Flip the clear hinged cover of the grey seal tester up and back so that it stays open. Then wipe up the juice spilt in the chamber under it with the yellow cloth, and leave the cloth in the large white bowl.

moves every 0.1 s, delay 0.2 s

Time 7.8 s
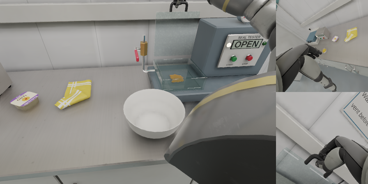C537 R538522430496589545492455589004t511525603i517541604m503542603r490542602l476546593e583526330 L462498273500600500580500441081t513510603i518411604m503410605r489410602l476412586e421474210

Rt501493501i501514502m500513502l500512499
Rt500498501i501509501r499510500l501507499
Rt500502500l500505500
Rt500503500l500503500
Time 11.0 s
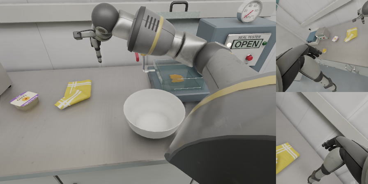C537 R454562388487597522465475590081t512490603i518588605m503589605r490590602l476588586e544549346 L462498273500600500580500441081t513510603i518411604m503410605r489410602l476412586e421474210

R459536499494511498500
R462533499494510498500
R467530499495509498500
R476522500497507499500e469504493
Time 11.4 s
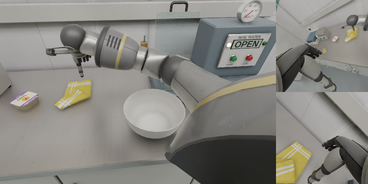C537 R439576388492599515479484596081t512490603i518588605m503589605r490590602l476588586e527555345 L462498273500600500580500441081t513510603i518411604m503410605r489410602l476412586e421474210

R485514500498504500500
R493505500499502500500
hold
hold
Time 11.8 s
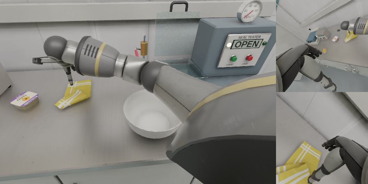C537 R430584387495599511487489599081t512490603i518588605m503589605r490590602l476588586e512558342 L462498273500600500580500441081t513510603i518411604m503410605r489410602l476412586e421474210

hold
hold
hold
R498509500498499500500
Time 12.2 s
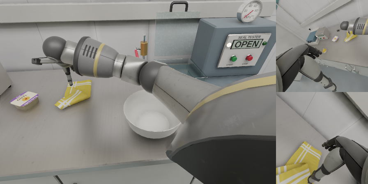C537 R429584387495599511487489599081t512490603i518588605m503589605r490590602l476588586e511558342 L462498273500600500580500441081t513510603i518411604m503410605r489410602l476412586e421474210

R495519500495498499500
R492528500492497499500
R491531501491496499500
R493528500493496499500
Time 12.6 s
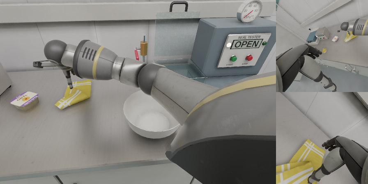C537 R428590387496600506485494599081t512490603i518588605m503589605r490590602l476588586e510559341 L462498273500600500580500441081t513510603i518411604m503410605r489410602l476412586e421474210

R495522500496498499500
R497519500498499500500
R499517500
R500514500
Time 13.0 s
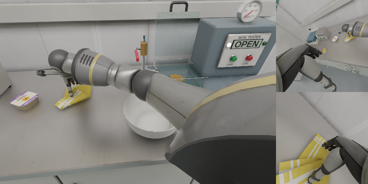C537 R425601387497600496481503598081t512490603i518588605m503589605r490590602l476588586e506562339 L462498273500600500580500441081t513510603i518411604m503410605r489410602l476412586e421474210

R500511500t500506501i500498500m500498500r500499500l500499501
Rt500509501i500495500m500495500r500495500l500497502
Rt500510501i500496500m500494500
Rt500509501m500494500r500496500l500497502
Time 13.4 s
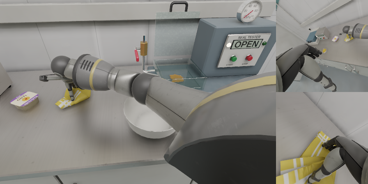C537 R425606387497600496481503598081t512490603i518586605m503589605r490589602l476587586e506565338 L462498273500600500580500441081t513510603i518411604m503410605r489410602l476412586e421474210

Rt500508501i500501499m500494501r500496500l500497502
Rt500507501m500494501r500496500l500496502
Ri500506498m500494500r500496500l500496502
Rt501506500r500496500l500496502
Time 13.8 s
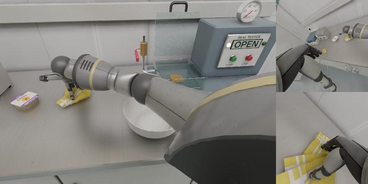C537 R425606387497600496481503598070t512498604i517580607m503582605r490582602l476582589e506565338 L462498273500600500580500441081t513510603i518411604m503410605r489410602l476412586e421474210

Rm500495500r500496500l500496502
Rt501506500m500495500r500496500l500496502
Rt500507500m500495500r500495500l500496501
Rt500507500m500495500r500495500l500495501
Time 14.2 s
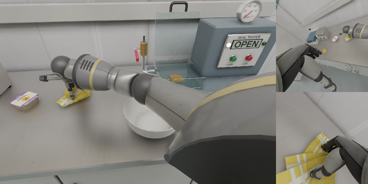C537 R425606387497600496481503598067t512501604i517582606m503578605r490578602l477578591e506565338 L462498273500600500580500441081t513510603i518411604m503410605r489410602l476412586e421474210

Rt500507501m500495501r500495500l500496500
Rt500507501m500495501r500495500l500498499
Rm500495500r500495500l500501499
Rm500495500r500495500l499502498
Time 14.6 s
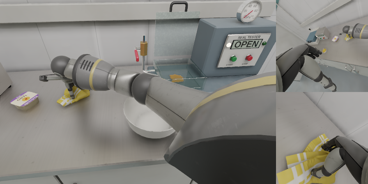C537 R425606387497600496481503598062t512504604i517583606m503575605r490573602l478569593e506565338 L462498273500600500580500441081t513510603i518411604m503410605r489410602l476412586e421474210

Rm500495500r500495500
Rm500495500r500495500
Rm500495500r500495500l500498499
Rm500495500r500495500l500495500
